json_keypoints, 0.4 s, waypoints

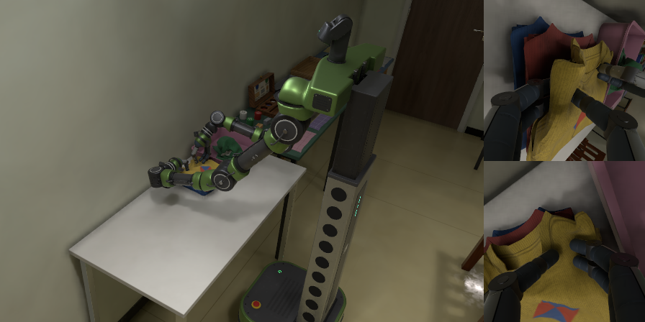R 642 -41 69, 7 13 -99, -36 -92 -15, 14, tips 0 -15 145, 12 15 147, -12 17 148. L 631 88 74, 0 -74 -67, 5 -67 74, 9, tips 0 13 145, 12 -14 147, -12 -14 147. Base. Camera -415 1513 1328, 39 -74 -55, -86 -51 8
{"right": {"points": [633.7, -56.6, 187.4, 648.3, -25.1, 71.3, 636.1, -56.3, 66.2], "thumb": [0.0, -15.0, 145.3], "index": [11.5, 14.8, 147.1], "middle": [-11.5, 17.2, 147.5]}, "left": {"points": [630.6, 177.3, 153.9, 631.5, 78.2, 84.5, 630.2, 97.8, 62.8], "thumb": [0.0, 12.7, 145.4], "index": [11.5, -13.8, 146.9], "middle": [-11.5, -13.6, 146.6]}, "base": [0.0, 0.0, 0.000]}

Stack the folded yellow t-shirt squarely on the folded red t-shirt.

{"right": {"points": [632.9, -54.1, 185.5, 647.0, -23.4, 69.3, 635.5, -52.4, 64.5], "thumb": [0.0, -15.2, 145.5], "index": [11.5, 13.3, 147.0], "middle": [-11.5, 13.1, 146.5]}, "left": {"points": [631.2, 180.1, 154.2, 632.1, 81.4, 84.5, 630.7, 100.4, 63.4], "thumb": [0.0, 11.5, 145.2], "index": [11.5, -12.9, 146.5], "middle": [-11.5, -13.5, 146.4]}, "base": [0.0, 0.2, 0.000]}
